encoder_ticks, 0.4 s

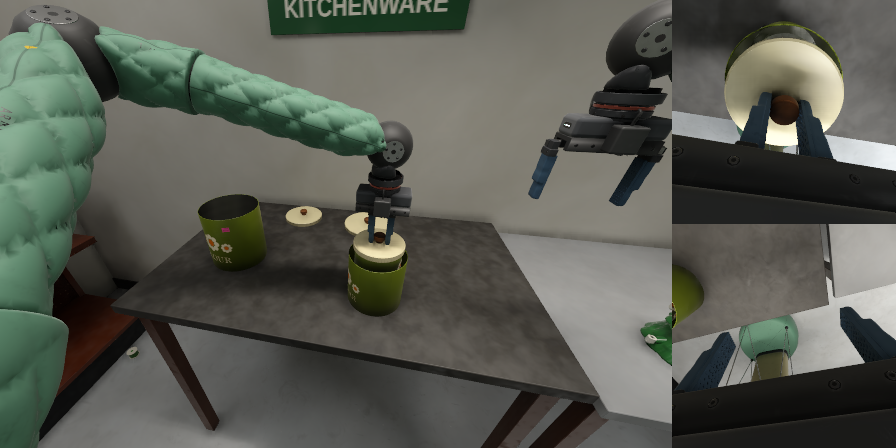R joints 123 59 -98 117 -66 100 -120, 622 -282 341, 0 0 -100, 0 -100 0, 110. L joints 124 31 -115 116 113 -72 75, 646 34 189, 0 0 -100, 0 -100 0, 26. Torso joints 537. Base. Camera 150 18 519, 83 20 -52, 23 -97 0
3450,2715,931,3384,1301,3185,679,110,3454,2401,735,3372,3333,1227,2906,26,537,0,0,2048

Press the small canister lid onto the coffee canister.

3450,2716,931,3385,1300,3185,679,110,3423,2393,706,3384,3289,1266,2925,0,538,0,0,2048
